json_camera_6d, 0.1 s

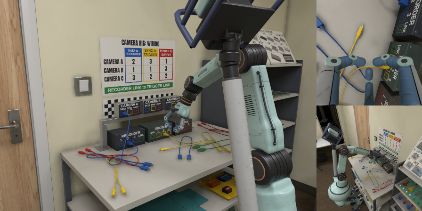R 73 124 1210, -40 89 22, -35 -37 86, 18, tips 0 -17 133, 15 8 132, -15 8 133. Base. Camera 1296, 0 -98 -20
{"arm": {"position": [0.073, 0.124, 1.210], "rotation": [-0.849, -0.265, -0.456, -0.348, -0.368, 0.862], "gripper": 0.018, "thumb": [0.000, -0.017, 0.133], "index": [0.015, 0.008, 0.132], "middle": [-0.015, 0.008, 0.133]}, "base": [0.000, 0.000, 0.000]}

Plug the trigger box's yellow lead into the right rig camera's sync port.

{"arm": {"position": [0.074, 0.133, 1.194], "rotation": [-0.695, -0.295, -0.656, -0.555, -0.360, 0.750], "gripper": 0.018, "thumb": [0.000, -0.018, 0.132], "index": [0.015, 0.008, 0.132], "middle": [-0.015, 0.008, 0.133]}, "base": [0.000, 0.000, 0.000]}
